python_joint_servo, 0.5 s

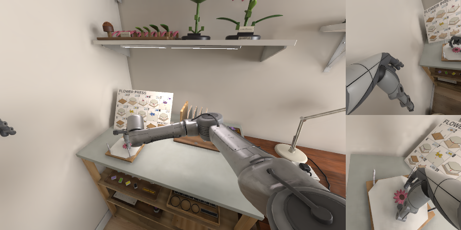R joints 70 38 -77 93 43 -59 85, 751 -38 32, 0 22 -98, 100 0 0, 32, tips 14 16 125, 17 81 124, 7 48 70, -11 45 63. L joints 96 85 -73 104 -93 72 -137, 602 300 305, 0 0 -100, -100 0 0, 104, tips 9 10 133, 25 -112 135, 6 -113 135, -11 -113 131. Torso joints 685. Base. Head -27 30. Camera 137 -39 558, 77 -39 -51, -45 -89 0
right.servo_j([1.221, 0.671, -1.341, 1.625, 0.742, -1.036, 1.491])
right.gripper.move(0.032)
right.move_thumb(0.014, 0.016, 0.125)
right.move_index(0.017, 0.081, 0.124)
right.move_middle(0.007, 0.048, 0.070)
right.move_ring(-0.011, 0.045, 0.063)
left.servo_j([1.669, 1.488, -1.280, 1.813, -1.630, 1.253, -2.391])
left.gripper.move(0.104)
left.move_thumb(0.009, 0.010, 0.133)
left.move_index(0.025, -0.112, 0.135)
left.move_middle(0.006, -0.113, 0.135)
left.move_ring(-0.011, -0.113, 0.131)
torso.move(0.685)
base.move(0.000, 0.000, 0.000)
head.move(-0.467, 0.528)

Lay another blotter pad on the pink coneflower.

right.servo_j([1.296, 0.709, -1.298, 1.675, 0.837, -1.105, 1.464])
right.gripper.move(0.035)
right.move_thumb(0.013, 0.016, 0.125)
right.move_index(0.016, 0.086, 0.127)
right.move_middle(0.007, 0.047, 0.079)
right.move_ring(-0.011, 0.043, 0.071)
left.servo_j([1.668, 1.488, -1.280, 1.813, -1.630, 1.252, -2.390])
